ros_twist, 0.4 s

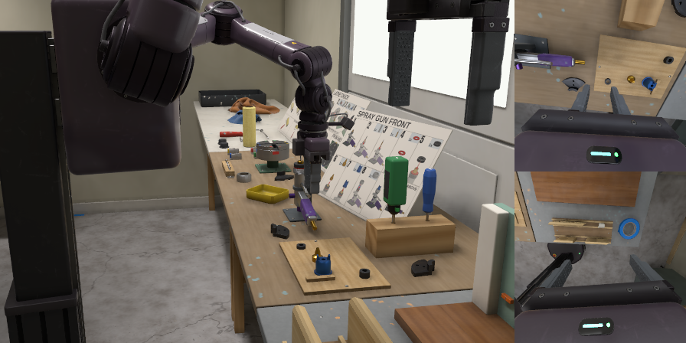R 304 -530 442, 0 0 -100, 0 -100 0, 110. L 475 163 152, 0 0 -100, -9 -100 0, 38. Base. Camera 6 -950 505, 28 93 -26, 96 -29 -1

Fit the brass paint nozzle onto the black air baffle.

right_twist: {linear: {x: 0.000, y: -0.001, z: -0.001}, angular: {x: 0.00, y: 0.00, z: 0.00}}
right_gripper: {position: 0.110}
left_twist: {linear: {x: -0.047, y: -0.183, z: -0.134}, angular: {x: 0.00, y: 0.01, z: -0.09}}
left_gripper: {position: 0.038}
cmd_vel: {linear: {x: 0.000, y: 0.000}, angular: {z: 0.000}}
